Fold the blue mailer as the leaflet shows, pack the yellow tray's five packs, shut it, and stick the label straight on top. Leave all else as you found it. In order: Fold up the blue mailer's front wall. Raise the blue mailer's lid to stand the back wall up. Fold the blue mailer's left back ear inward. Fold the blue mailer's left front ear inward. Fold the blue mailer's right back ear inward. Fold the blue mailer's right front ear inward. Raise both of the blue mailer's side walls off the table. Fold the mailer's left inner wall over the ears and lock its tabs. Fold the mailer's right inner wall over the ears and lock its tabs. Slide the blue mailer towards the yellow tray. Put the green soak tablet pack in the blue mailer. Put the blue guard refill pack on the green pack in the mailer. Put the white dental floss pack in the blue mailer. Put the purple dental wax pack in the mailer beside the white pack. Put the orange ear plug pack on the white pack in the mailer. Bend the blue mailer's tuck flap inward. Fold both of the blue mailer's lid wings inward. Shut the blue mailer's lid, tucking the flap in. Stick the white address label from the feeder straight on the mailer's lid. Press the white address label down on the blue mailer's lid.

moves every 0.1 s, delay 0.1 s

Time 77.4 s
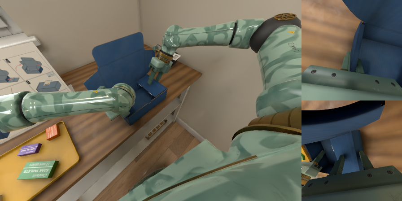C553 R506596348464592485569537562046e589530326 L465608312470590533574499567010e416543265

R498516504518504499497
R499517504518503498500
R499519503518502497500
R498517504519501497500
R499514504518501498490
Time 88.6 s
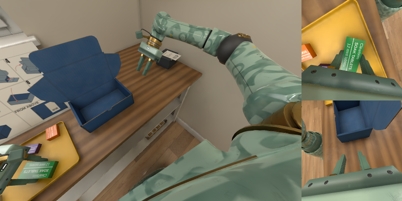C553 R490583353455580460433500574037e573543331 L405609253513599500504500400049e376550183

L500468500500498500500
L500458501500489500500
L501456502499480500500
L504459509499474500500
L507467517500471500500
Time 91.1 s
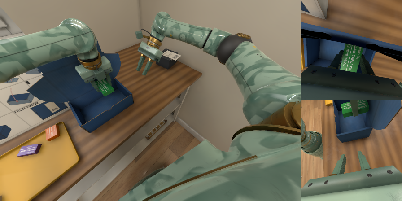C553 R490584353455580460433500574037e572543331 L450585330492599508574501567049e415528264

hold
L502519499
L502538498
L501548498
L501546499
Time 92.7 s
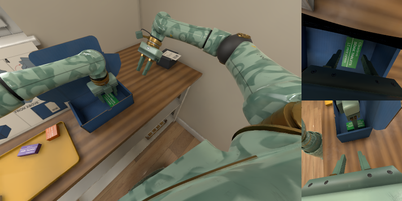C553 R490583353455580460433500574037e573543331 L450601330492599509574500567062e415538264

L488460485500506500500
L478475472500513499507
L470490461499518499500
L466498454499520500504
L465501452499522500500
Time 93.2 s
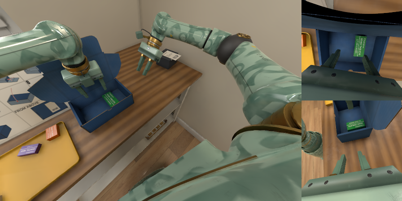C553 R490584353455580460433500574037e573543331 L442583320494599511585499553069e402528255

L466501451499522500504
L466502448499522500500
L465502446499522500505
L465502452499521500500
L463503459499521500504
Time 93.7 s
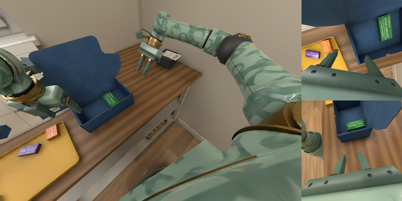C553 R490584353455580460433500574037e573543331 L423584293498599513599500514082e380533227

L459503462499522500500
L456503462499522500504
L455503460499522500500
L455503461499522500504
L454503462499521500500
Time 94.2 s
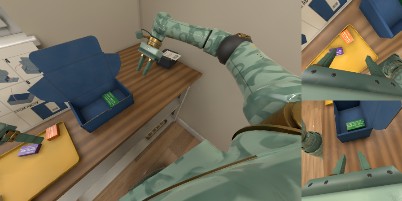C553 R490584353455580460433500574037e573543331 L400585272504599512596500473090e374538196

L454503461500521500504
L455503461500521500500
L455502462500522501504
L455502462500522501500
L458502464500520500500
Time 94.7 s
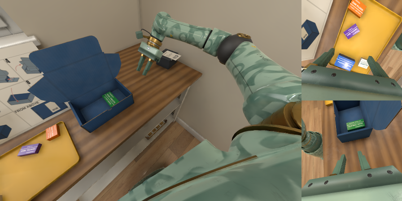C553 R490583353455580460433500574037e573543331 L374587251508599510578500437102e377538173

L474502477499512500500
L492500493
L500499500500501501500
hold
hold
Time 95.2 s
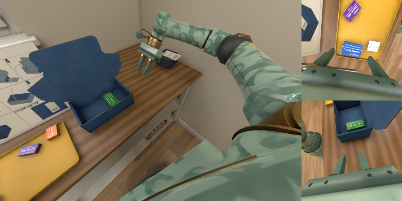C553 R490584353455580460433500574037e573543331 L363587241510599508564499423102e379538167

hold
hold
L500514497
L499529494
L499533495
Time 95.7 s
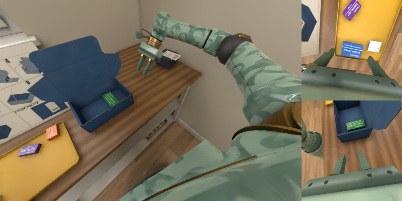C553 R490584353455580460433500574037e573543331 L362592241510599508564499423102e379538167

L500530498
L501522499
L501515499
L500514499
L500514500
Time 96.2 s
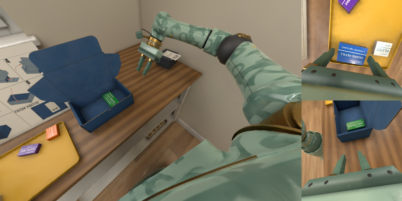C553 R490583353455580460433500574037e573543331 L363605240510599508564499423102e379540167

L500509500
hold
hold
L500499499500500501476
hold
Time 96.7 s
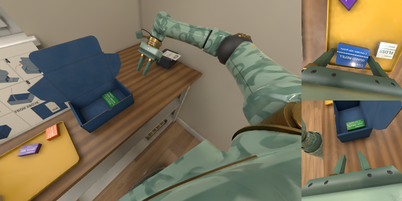C553 R490583353455580460433500574037e573543331 L362609240510599508564500423102e379540167

hold
hold
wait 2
L501483500500500500493
L501466500500499500504
L501454501500493499500
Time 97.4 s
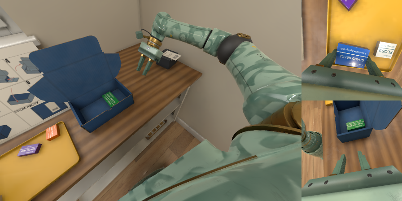C553 R490584353455580460433500574037e573543331 L363606240509599508564500423083e379540167

L503449503500486499500
L512458511499482500500
L523472520499481500500
L535485530499481500500
L543496536500481500500
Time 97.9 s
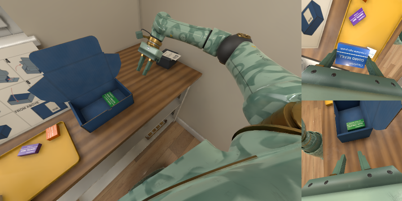C553 R490583353455580460433500574037e573543332 L368584245507599510582500442083e379538168

L546500539500481500500e490501535
L547501539500481499500
L546500539501481499500
L546501539501481499500
L546501538500481500500
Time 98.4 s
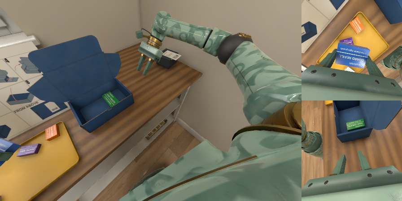C553 R491583353455580460433500574037e573543331 L392583265503599511597500475083e374538188

L546501539500480500500
L544500538501480500500
L543500538501481500500
L540500545501481500500
L537501552501481500500
